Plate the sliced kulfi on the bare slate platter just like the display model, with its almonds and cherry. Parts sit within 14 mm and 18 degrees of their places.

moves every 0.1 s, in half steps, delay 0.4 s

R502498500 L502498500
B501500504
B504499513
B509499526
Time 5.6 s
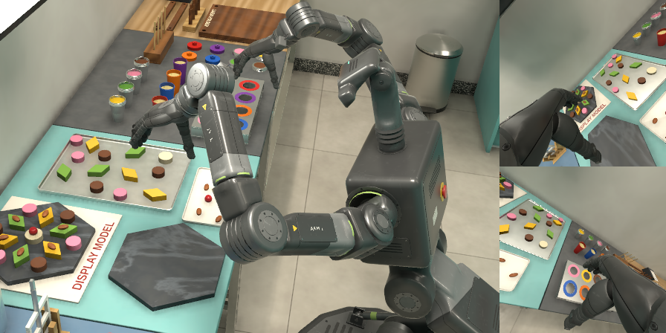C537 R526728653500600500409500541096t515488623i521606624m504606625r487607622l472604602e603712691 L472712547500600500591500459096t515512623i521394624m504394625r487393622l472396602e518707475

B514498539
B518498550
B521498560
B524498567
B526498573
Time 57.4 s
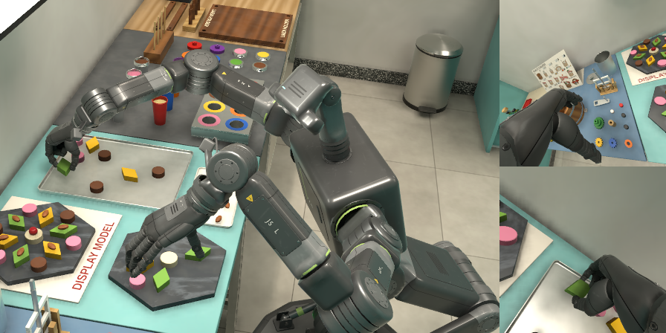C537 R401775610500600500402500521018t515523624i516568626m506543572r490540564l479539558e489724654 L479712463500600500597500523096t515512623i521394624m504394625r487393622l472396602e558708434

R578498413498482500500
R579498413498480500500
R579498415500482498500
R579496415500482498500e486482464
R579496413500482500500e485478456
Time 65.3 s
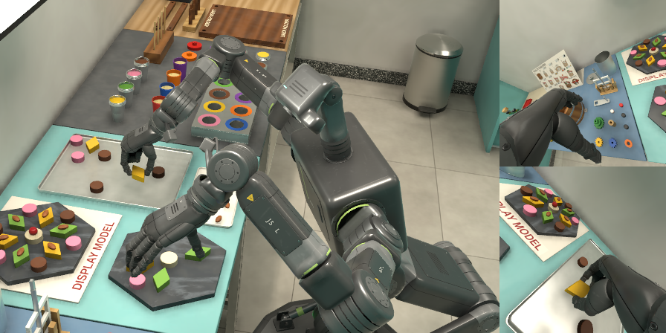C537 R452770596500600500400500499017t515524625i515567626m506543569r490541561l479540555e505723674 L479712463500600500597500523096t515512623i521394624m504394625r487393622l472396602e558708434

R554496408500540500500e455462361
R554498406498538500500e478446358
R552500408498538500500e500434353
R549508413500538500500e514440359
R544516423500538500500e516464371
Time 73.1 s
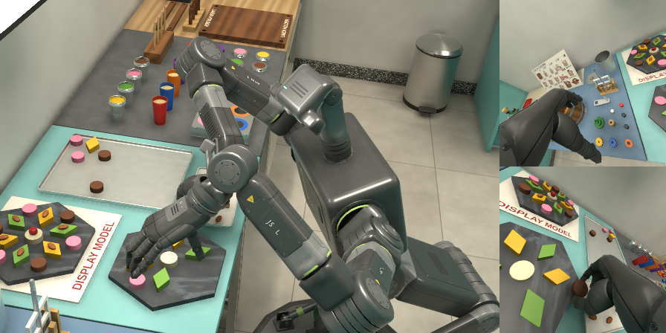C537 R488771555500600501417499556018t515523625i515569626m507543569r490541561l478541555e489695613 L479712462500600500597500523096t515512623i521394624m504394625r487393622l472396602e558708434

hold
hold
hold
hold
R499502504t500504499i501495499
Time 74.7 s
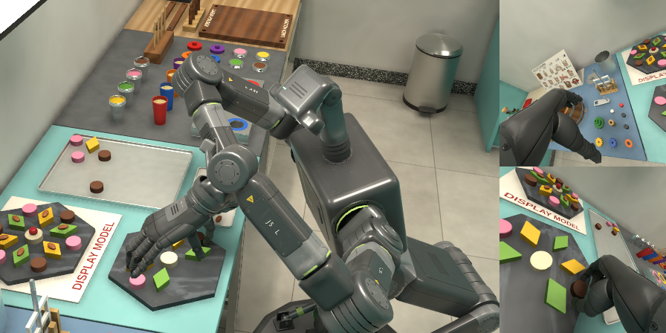C537 R491778550500600500420500560024t515520625i515573626m507543569r490541561l478541555e487699602 L479712463500600500597500523096t515512623i521394624m504394625r487393622l472396602e558708434

R424498589500516500500r500500502l501500501e503510587
R422498589500516500500
R424498589502518502500t500501500r500499501
R424498587502516502500m500500501l500499501
R424498587500516502500
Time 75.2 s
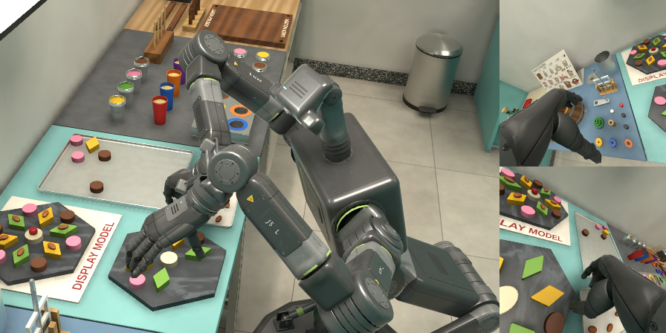C537 R478770564501600500426501567030t515516625i515578626m507543573r490541564l478540558e490693620 L479712463500600500597500523096t515512623i521394624m504394625r487393622l472396602e558708434

R424498587500516500500
R424498587500516500500
R424498587502516502500
R424498587502516502500
R424498587500516502500
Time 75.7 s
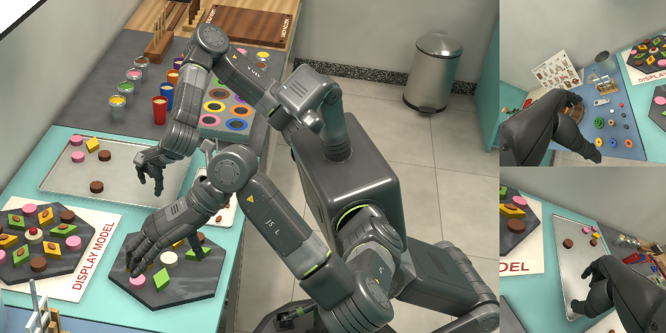C537 R458770587500600500437501577029t515516625i515578626m507543574r490540566l478540559e492699641 L479712463500600500597500523096t515512623i521394624m504394625r487393622l472396602e558708434

R424498587500516502500
R424498587500516500500
R424498587502516500500
R425498585502516502500
R425498585502516502500
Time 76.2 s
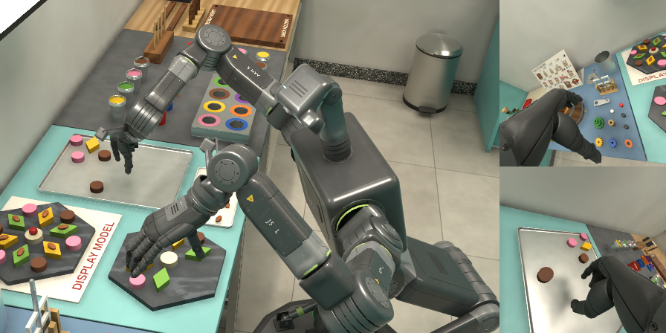C537 R438770609501600499448501586029t515516625i515578626m507543574r490540566l478539559e494706652 L479712463500600500597500523096t515512623i521394624m504394625r487393622l472396602e558708434

R425496585500516502500
R427498584500516502500
R430502576500516502500
R444510559502516502500e467542462
R463518538502516502500
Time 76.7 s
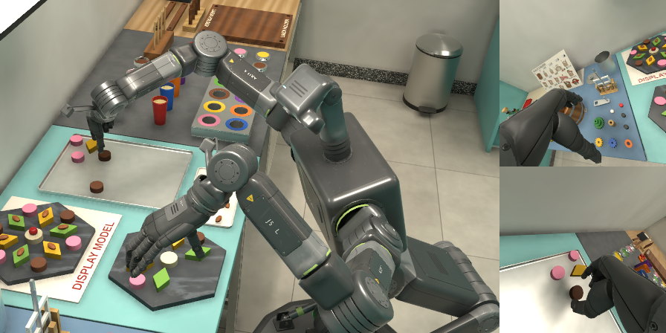C537 R418770632501600500461501592029t515516625i515578626m507543574r490540566l478539559e492711654 L479712463500600500597500523096t515512623i521394624m504394625r487393622l472396602e558708434

R484518518
R495508505500504502500
R502502498
hold
hold
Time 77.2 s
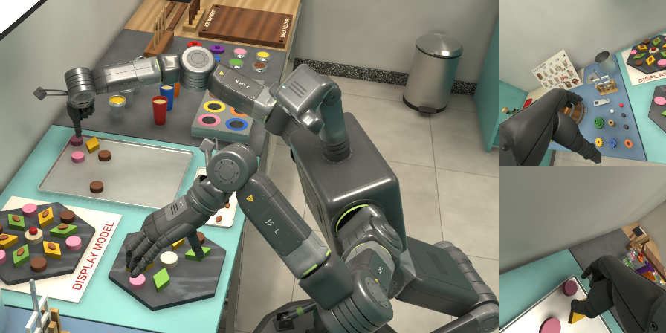C537 R402772650501600500475501597029t515516625i515578626m507543574r490540566l478539559e485720646 L479712463500600500597500523096t515512623i521394624m504394625r487393622l472396602e558708434

hold
R502498500
hold
hold
R504496499
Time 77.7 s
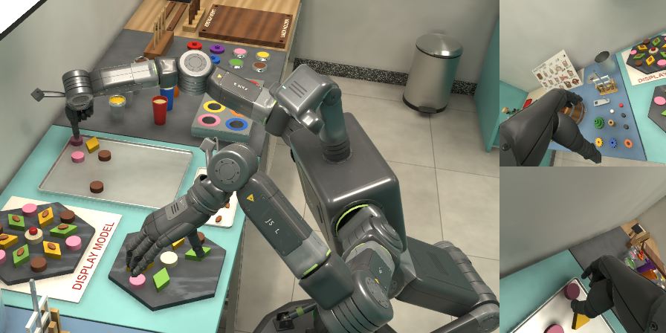C537 R401774651500600500477500597029t515516625i515578626m507543574r490540566l478539559e485721645 L479712463500600500597500523096t515512623i521394624m504394625r487393622l472396602e558708434

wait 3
R502516500t500505500i500493500
R502534500
R502538500t500505500i500493500
R502526500t500505500i500492500
R504514501t500505500i500492500
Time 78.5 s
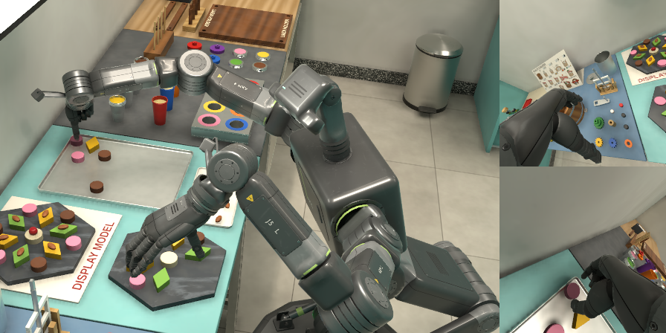C537 R401774650500600500477500597029t515516625i515578626m507543574r490540566l478539559e485720645 L479712463500600500597500523096t515512623i521394624m504394625r487393622l472396602e558708434

Rt500501499i500497499
Rt500505499i501494498m500500499r500500499l501500499
R502496500m500500497r500500497l501500498
R502476498t501506499i501494499
R507454493m500500497r500500497l500500498
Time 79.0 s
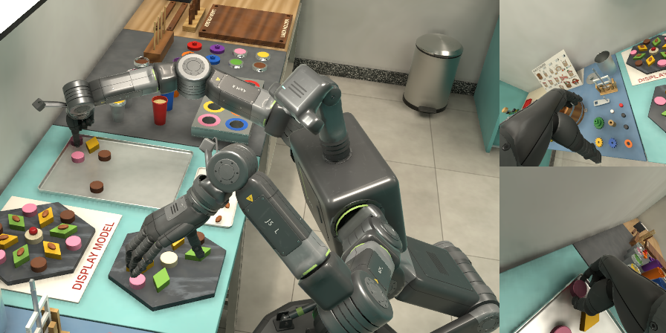C537 R401781650500600500477500597019t515522625i515569626m507543574r490540566l478539559e484724646 L479712463500600500597500523096t515512623i521394624m504394625r487393622l472396602e558708434

R522440469500498500500m500500497r500501498l500500498
R541442445500496500500
R556460422500494500500
R563482413
R566496406500496500500
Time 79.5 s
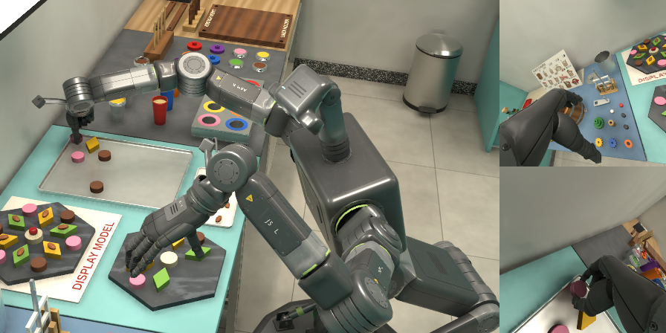C537 R401777650500600500477500597018t515523624i515567626m507543571r490540563l479540557e485722646 L479712463500600500597500523096t515512623i521394624m504394625r487393622l472396602e558708434

R566500406500496500500
R569500404500496500500
R569498404498496498500e495482475
R566498406498494498500t499505499m500500499r500501499l500501499
R566498406
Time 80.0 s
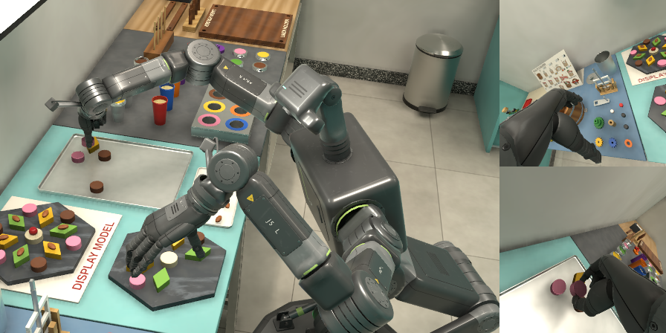C537 R415770631500600500473500596017t515523624i515567626m507543569r490541562l479540556e489715649 L479712463500600500597500523096t515512623i521394624m504394625r487393622l472396602e558708434

R566500406500496498500e490478452
R566498406500496498500e493466443
R566498406500494500500e492472438
R568496406498494500500e495470431
R568500408e497470425
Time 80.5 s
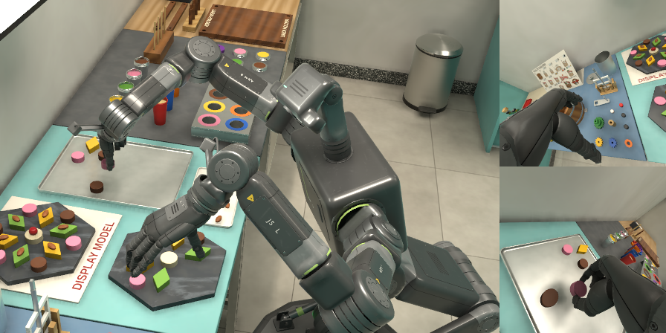C537 R432770606499600500469500595016t515524624i515566626m507543569r490541561l479540555e488710644 L479712463500600500597500523096t515512623i521394624m504394625r487393622l472396602e558707434

R564498407498496498500e498476421
R566496408500496498500e504472418
R566498410500494500500t501504500e511470413
R563504413e509484416
R558516421498496500500e504500424
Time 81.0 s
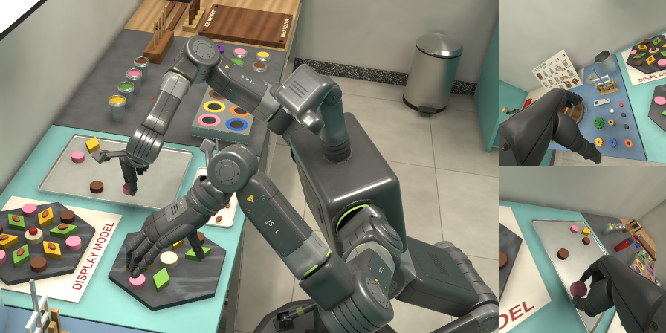C537 R449770581500600500465500594016t514524624i515566626m507543568r490542561l478541555e486702628 L479712463500600500597500523096t515512623i521394624m504394625r487393622l472396602e558708434

R539532446498496498500e495516445
R522540472
R507532493
R502518500
hold
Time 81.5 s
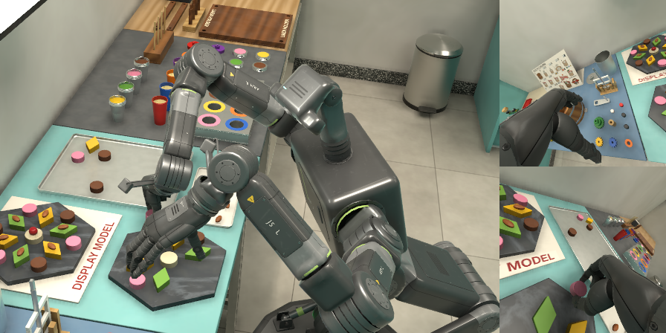C537 R465771558499600500462499592016t515524625i515566626m507543568r490542561l478541555e488697607 L479712462500600500597500523096t515512623i521394624m504394625r487393622l472396602e558708434

hold
hold
hold
hold
R499498504
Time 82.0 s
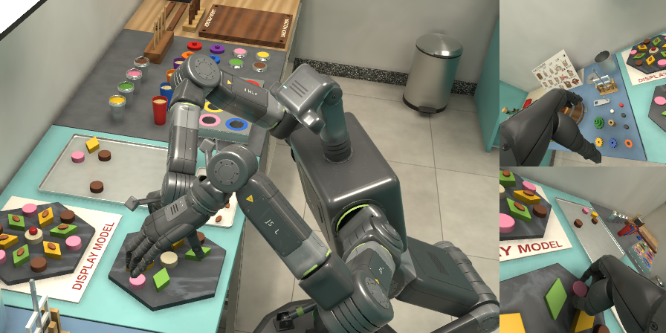C537 R467778554500600500461500592016t515524625i515566626m507543568r490542561l478541555e487700602 L479712463500600500597500523096t515512623i521394624m504394625r487393622l472396602e558707434

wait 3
R502502502t500502500i500498500
R502504502t500501500i500499500
Rt500499500i500501500
Rt500498500i500502500
Rt500497500i500502500
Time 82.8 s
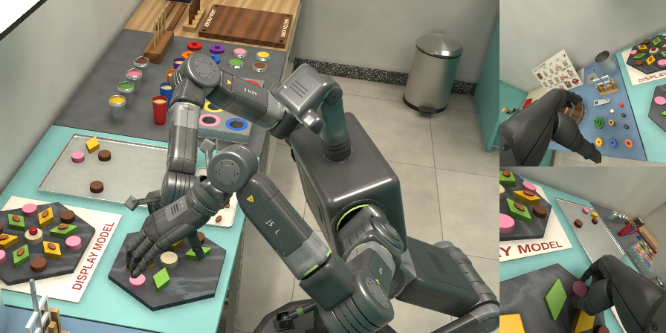C537 R467778554500600500461500592016t515524625i515566626m507543568r490542561l478541555e486700602 L479712463500600500597500523096t515512623i521394624m504394625r487393622l472396602e558707434

R502496502t500497500i500503500
R502480502t500493500i500509500m500500502r500500502l500500502
R497460508500498500500i500510500m500500504l500499503
R482452534500494500500m499500505l501498503
R466458564500490500500i500503499r500500502l501499503
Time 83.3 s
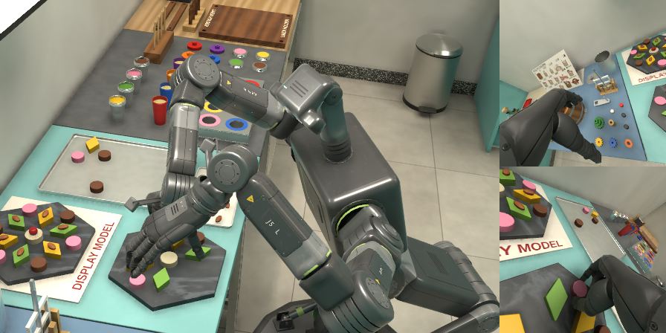C537 R467779554500600500461500592020t515521625i515569626m507543568r490542561l478541555e486701602 L479712463500600500597500523096t515512623i521394624m504394625r487393622l472396602e558707434

R453476587500488500500l500500502
R446490594500486500500m500500501r500500502e505498589
R443498598500484500500r500499501l500500501e509502590
R443498598500484502500r500499501
R443498600500486502500
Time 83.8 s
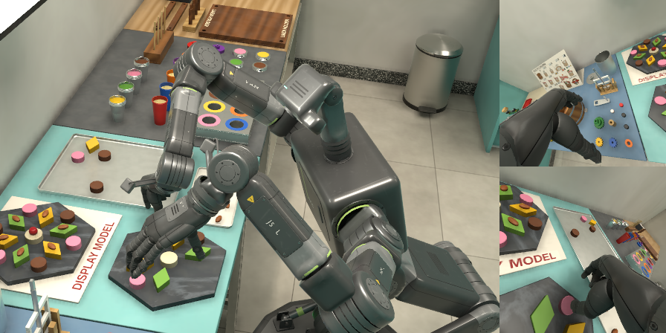C537 R462770563500600500456500590031t515515625i515579625m506543573r490541564l479539558e488697610 L479712463500600500597500523096t515512623i521394624m504394625r487393622l472396602e558707434

R443496598500486500500r500499501
R445498598502486500500
R445498598502486502500
R443498598500486502500e519540577
R443498598500484500500e518554579
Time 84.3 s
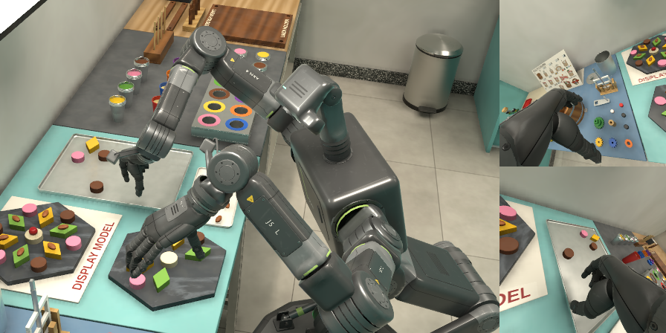C537 R447770588501600499444501583032t515515625i515579625m506543574r490541565l479539560e490698634 L479712463500600500597500523096t515512623i521394624m504394625r487393622l472396602e558708434

R444500596500484500500e518556569
R443498598500486502500e521540555
R445496598500486502500
R446496596502486502500
R446498590502486502500
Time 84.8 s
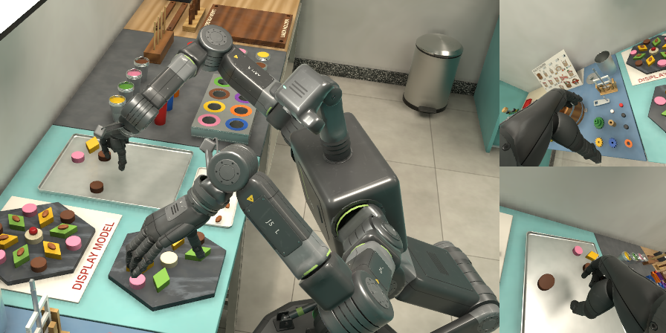C537 R432770613501600500433501575032t515515625i515579625m506543574r490540566l479539560e495707655 L479712463500600500597500523096t515512623i521394624m504394625r487393622l472396602e558708434

R451504585500486502500
R461514568500484502500
R474520545500486502500
R489518523500490500500
R499510506e496518503
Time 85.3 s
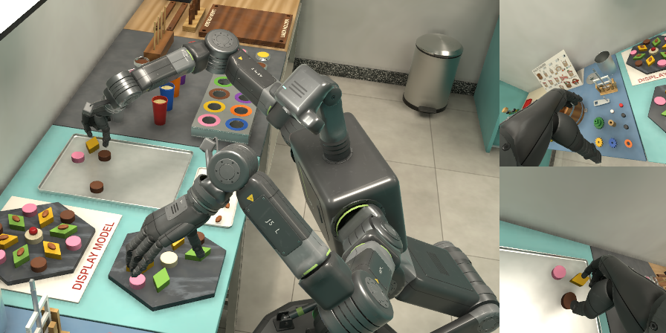C537 R418770637501600500425501566032t515515625i515579625m506543574r490540566l479539560e501715667 L479712463500600500597500523096t515512623i521394624m504394625r487393622l472396602e558708434

R502502498e494512499
hold
hold
hold
hold
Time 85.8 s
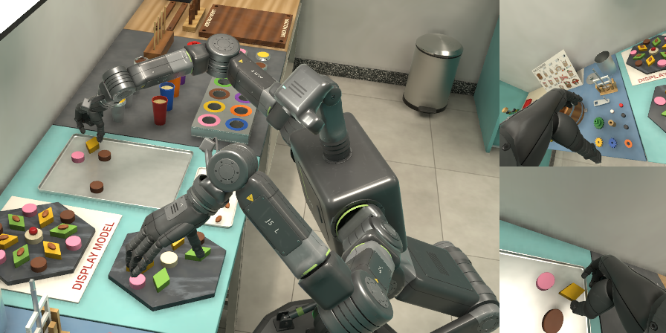C537 R413774646501600499419501559032t515515625i515579625m506543574r490540566l479539560e502720671 L479712463500600500597500523096t515512623i521394624m504394625r487393622l472396602e558708434

hold
R502496498
R502496496
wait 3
R504516501t500505499i500495500
R504534501
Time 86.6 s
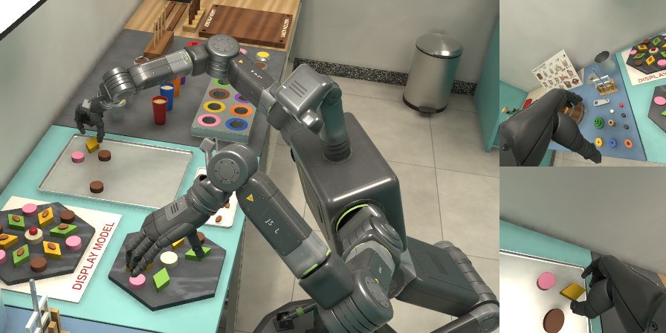C537 R413774645501600500419501559032t515515625i515579625m506543574r490540566l479539560e502721671 L479712463500600500597500523096t515512623i521394624m504394625r487393622l472396602e558708434

R502538500t500505500
R502526500t500504500i500496500
R502512500i500496500
R502502500t500504500i500496500
Rt500504500i500496500
R502494498i500496500
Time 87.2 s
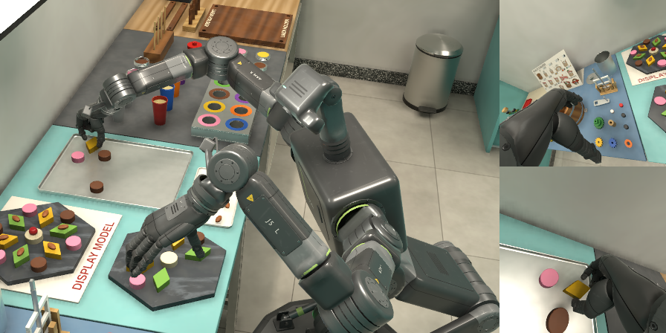C537 R413780645501600500419501559025t515519624i515575625m506543574r490540566l479539560e502723671 L479712463500600500597500523096t515512623i521394624m504394625r487393622l472396602e558708434

R502476498t500501500i500499500
R505456493t500503499i500497499m500500499r500501499l500500499
R518442472500492502500m500500497r500500498l500500498
R535442446502484500500t500504499i500496499r500500497l500500497
R548458425500480500500m500500497r500500497
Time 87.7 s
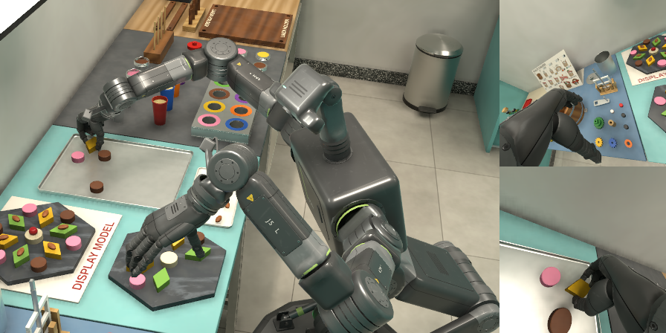C537 R413782645501600500419501559019t515523624i515570625m506543574r490540566l479539560e502723671 L479712463500600500597500523096t515512623i521394624m504394625r487393622l472396602e558708434

R556480410500480500500m500500497l501501498e501482494
R558494405500480500500r499501498l500501498
R558496405500480500500
R558498407500482498500
R558498405500482498500
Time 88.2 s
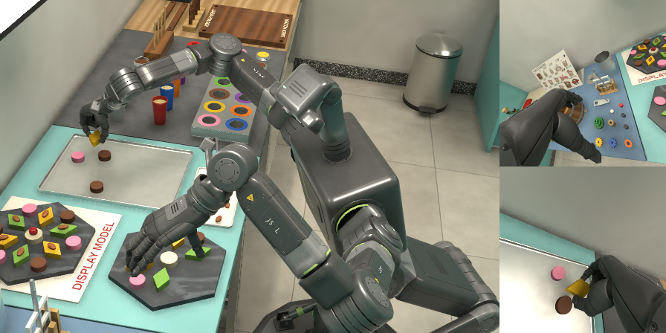C537 R419770636500600500414500552017t515524624i515569625m506543571r491540563l479539557e504720672 L479712463500600500597500523096t515512623i521394624m504394625r487393622l472396602e558708434

R558498405498480500500e480480469
R560498405498480500500e478478465
R560496407500480500500e475474457
R558498407500480498500
R556498406498480498500
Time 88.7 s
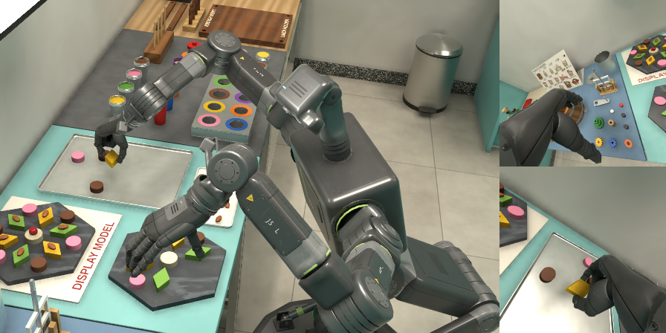C537 R433770611500600501407500536017t515524624i515569625m506543569r490541561l478540555e501716668 L479712463500600500597500523096t515512623i521394624m504394625r487393622l472396602e558708434

R558498407498480500500
R558498405500480500500
R560498405500480500500e473474428
R558498407500480500500e475474424
R558496409498480500500e478482423
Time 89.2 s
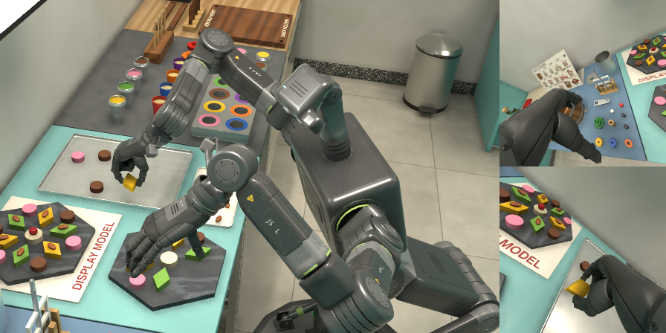C537 R448770586500600500402500519017t515525624i515569625m506543569r490541561l478540555e495710657 L479712463500600500597500523096t515512623i521394624m504394625r487393622l472396602e558708434

R558498407498480500500e480482419
R558498407498482500500
R558498407500482500500
R558498407500480498500
R558498409500480500500
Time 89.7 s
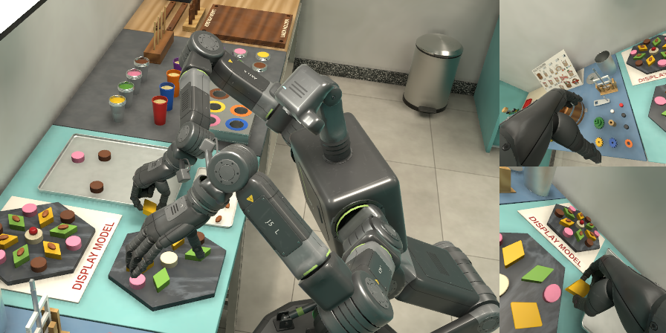C537 R463770562500600501400500501017t515525624i515569625m506543569r490541561l478540555e488704639 L479712463500600500597500523096t515512623i521394624m504394625r487393622l472396602e558708434

R558498409498480500500
R555506412498480500500e503500416
R548518423498482500500e504506424
R533532450498486500500
R519540474498490500500
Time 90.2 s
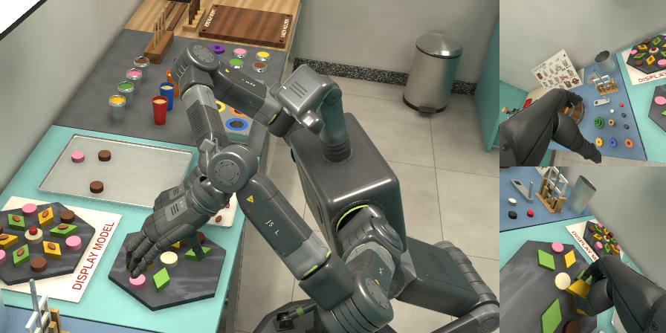C537 R477770537500600501401500484017t515525624i515569625m506543569r490541561l478540555e485701616 L479712463500600500597500523096t515512623i521394624m504394625r487393622l472396602e558708434

R507530495498494500500
R502516500
hold
hold
hold
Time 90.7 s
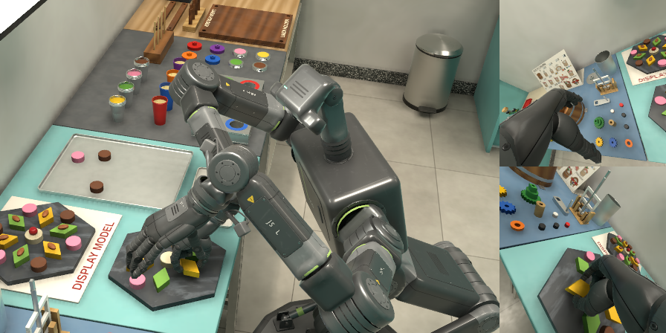C537 R488776520500600500404500471016t515525624i515569625m506543569r490541561l478540555e485704599 L479712462500600500597500523096t515512623i521394624m504394625r487393622l472396602e558708434

hold
hold
hold
R499498504
R499498506
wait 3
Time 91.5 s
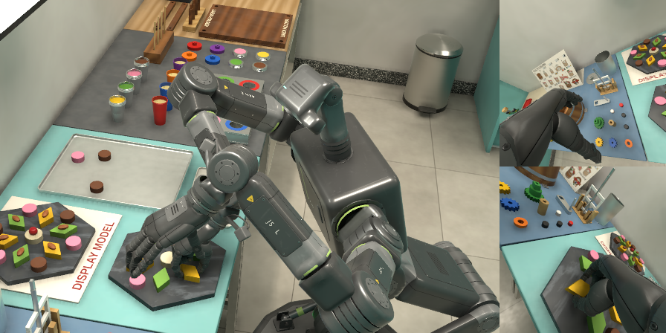C537 R488778520500600500405500469016t515525624i515569625m506543569r490541561l478540555e485705598 L479712463500600500597500523096t515512623i521394624m504394625r487393622l472396602e558708434

R502500502t500501500i500499500
R502504502t500499500i500500501
Ri500501500
Rt500498500i500502500
Rt500498500i500502499
R502494502t500497500i500503500
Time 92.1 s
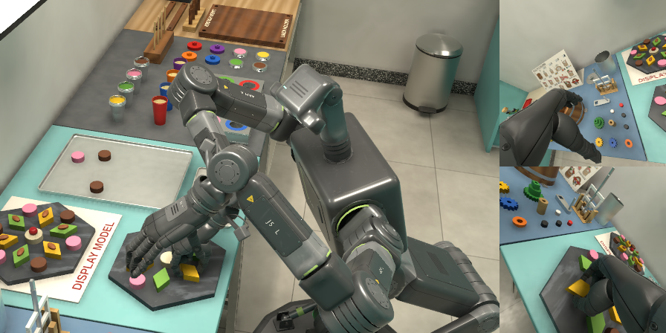C537 R488779520500600500405500469017t515525624i515569625m506543569r490541561l478540555e485705599 L479712463500600500597500523096t515512623i521394624m504394625r487393622l472396602e558708434

R502480502t500492500i500507500m500500502r500500502l500500501
R497462506i500507500m500500504l500500502
R481452526500504500500i500506500m500500504
R459456551500508500500t500497500m500500503r500500502l500500502
R443472571500512500500m500500502r500500502
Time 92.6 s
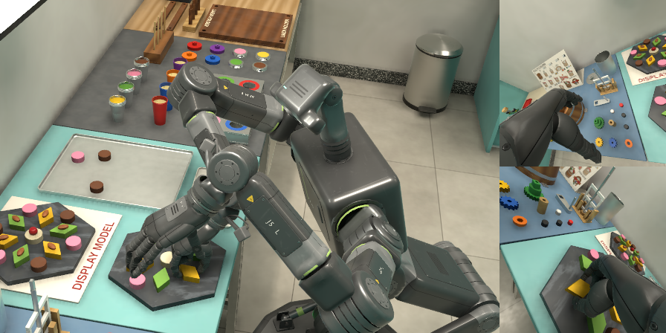C537 R488779520500600500405500469021t515521624i515572625m506543569r490541561l478540555e485705599 L479712463500600500597500523096t515512623i521394624m504394625r487393622l472396602e558708434

R435486583500512500500r500500502
R433496584500512500500l501500501e499508587
R433498584500512500500r500499501e503510585
R433498584502512500500e506514581
R433498584502512500500r500500501l500499501e508518578
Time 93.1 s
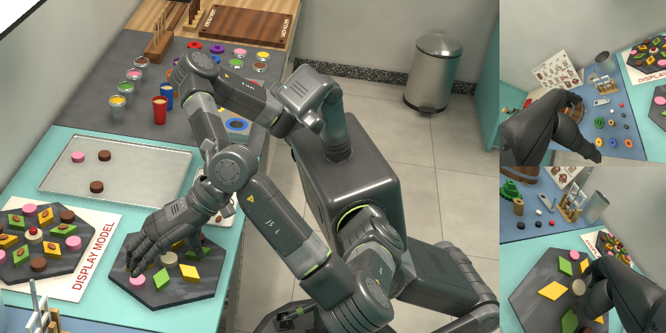C537 R478770531500600500403500475032t515514624i515579625m506543574r490541565l478540558e485702611 L479712463500600500597500523096t515512623i521394624m504394625r487393622l472396602e558707434

R433498584500512500500e513518576
R431498586500512502500e515520572
R433496586500512502500l501500500e516522565
R433498584500512500500e517522559
R431498584500512500500e518520553
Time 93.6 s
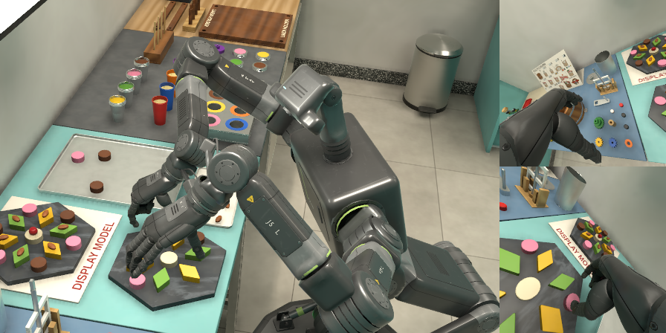C537 R461770553501600500401501486032t515514624i515579625m506543574r490540566l478540559e486705633 L479712463500600500597500523096t515512623i521394624m504394625r487393622l472396602e558708434

R431498584500512500500e516522546
R433496584500512502500e517520542
R435500585500512502500e516518536
R436500579500512502500
R440504575502514500500
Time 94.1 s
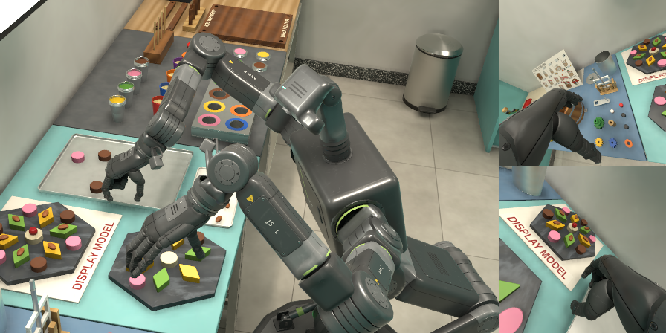C537 R443770574501600500400501496032t515514624i515579625m506543574r490540566l479539560e491710650 L479712463500600500597500523096t515512623i521394624m504394625r487393622l472396602e558708434

R455514557502512500500
R471520539500512500500
R486518518
R497510508
R502502500
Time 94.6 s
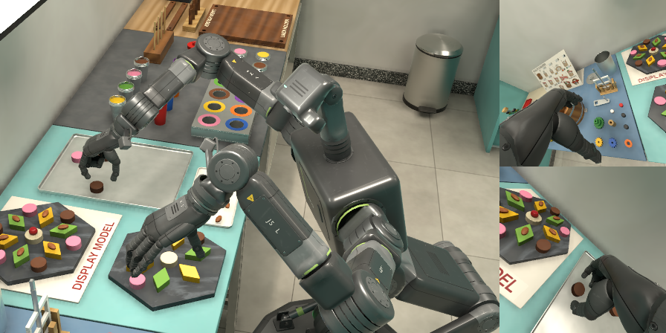C537 R426771595501600500400501508032t515514624i515579625m506543574r490540566l479539560e494715659 L479712463500600500597500523096t515512623i521394624m504394625r487393622l472396602e558708434

hold
hold
hold
hold
R502498498
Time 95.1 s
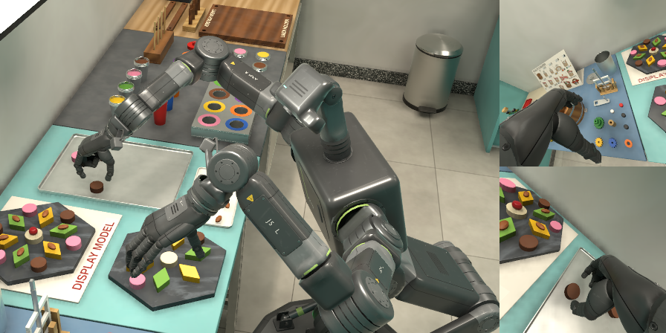C537 R423774598501600500401501512032t515514624i515579625m506543574r490540566l479539560e494717660 L479712463500600500597500523096t515512623i521394624m504394625r487393622l472396602e558708434

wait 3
R502516500t500505500i500495500
R502534498
R502538500
R502528500t500504500i500496500
R502512502i500496500
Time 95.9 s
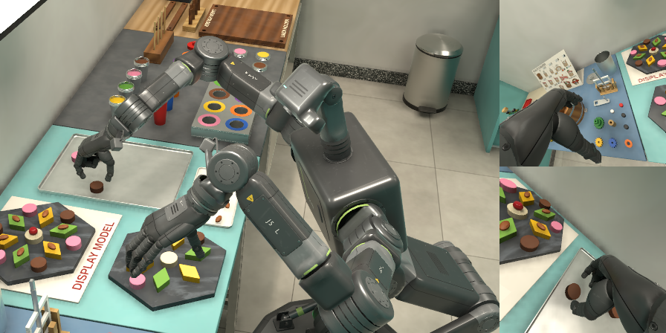C537 R423774598501600500401501512032t515514624i515579625m506543574r490540566l479539560e494717660 L479712463500600500597500523096t515512623i521394624m504394625r487393622l472396602e558708434

Rt500503500
R502498500t500503500i500497500
R502494500t500503500i500496500
R502476498t500503500
R505454493t500504500i500496500
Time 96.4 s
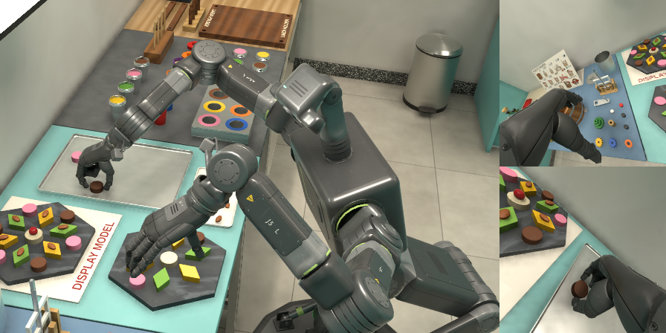C537 R423782598501600500401501512023t515520624i515573625m506543574r490540566l479539560e493720660 L479712463500600500597500523096t515512623i521394624m504394625r487393622l472396602e558708434

R516440470t500502500i500498500r500500499e497468479 Le498498502
R530442441t500503499i500497499m500500498r500500497l500500498
R541460414t500504499i500495499m500500497
R547482401m500500497r500500497l500500497
R547496397m500500497r500500497
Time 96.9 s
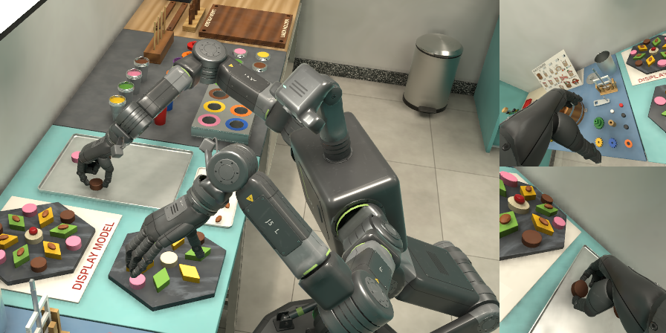C537 R423778597501600500401501512019t515523624i515570625m506543574r490540566l479539560e493719660 L479712463500600500597500523096t515512623i521394624m504394625r487393622l472396602e558708434

R548498395l500501498e472478420
R549498397m500501498r500501498e475478412
R551498398e479482413
R549498397e482486405
R547498399
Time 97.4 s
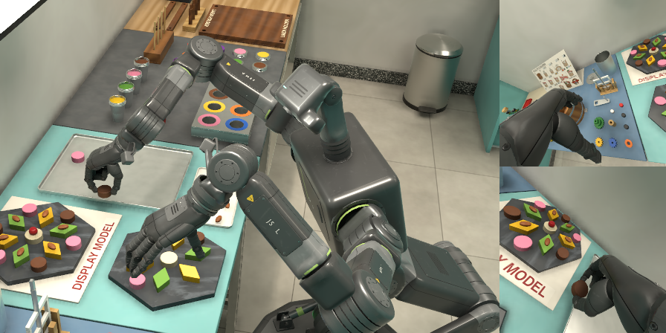C537 R433770576500600500401500512018t515523624i515569625m506543570r490540563l479539557e488711647 L479712463500600500597500523096t515512623i521394624m504394625r487393622l472396602e558707434

R547504403
R543518415
R528532441
R516540470
R507532493
